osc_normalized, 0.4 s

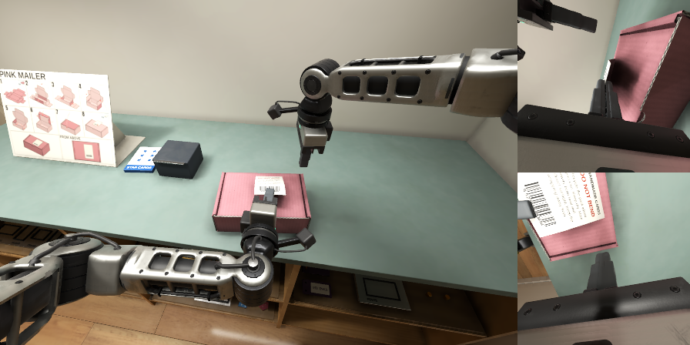R 534 -113 945, 3 0 -100, 100 -1 3, 0. L 446 -23 916, 97 -16 -17, -17 1 -99, 0. Base. Head 0 44. Camera 122 0 1297, 72 1 -69, 1 -100 0

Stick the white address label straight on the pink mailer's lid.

[-0.024, 0.454, -0.099, -0.002, 0.003, -0.014, 1.00, -0.035, 0.000, -0.106, -0.001, 0.053, 0.002, 1.00, 0.000, 0.000, 0.000, 0.000, 0.000]
